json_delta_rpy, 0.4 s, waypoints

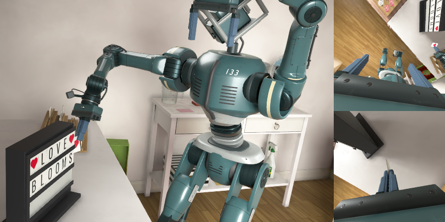R 441 -339 138, 47 16 -87, -1 -98 -19, 2. L 399 120 556, 0 0 -100, 0 -100 0, 110. Base. Camera 1288 646 637, -78 -56 -28, -61 79 11

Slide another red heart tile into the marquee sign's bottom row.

{"right": {"position": {"x": 51.7, "y": 85.9, "z": -40.3}, "rotation": {"roll": -10.9, "pitch": -13.9, "yaw": 24.8}, "grip": 0.00}, "left": {"position": {"x": 0.2, "y": 0.4, "z": -0.2}}, "base": {"forward": -0.1, "left": -0.1, "turn_left": 0.0}}
